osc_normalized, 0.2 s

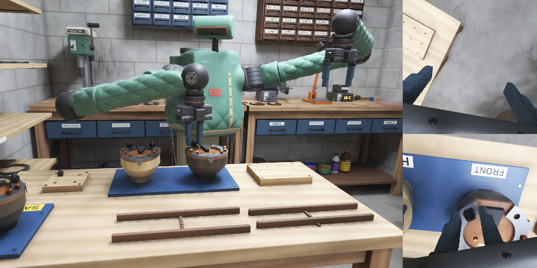R 640 -379 948, -1 0 -100, -6 100 0, 28. L 734 147 1141, 0 0 -100, 0 100 0, 110. Base. Camera 1479 -758 1198, -87 42 -24, 43 90 2

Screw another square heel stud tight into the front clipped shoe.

[-0.004, 0.002, 0.004, -0.007, -0.010, 0.062, 0.71, 0.000, 0.000, 0.000, 0.000, 0.000, 0.000, -1.00, 0.000, 0.000, 0.000]
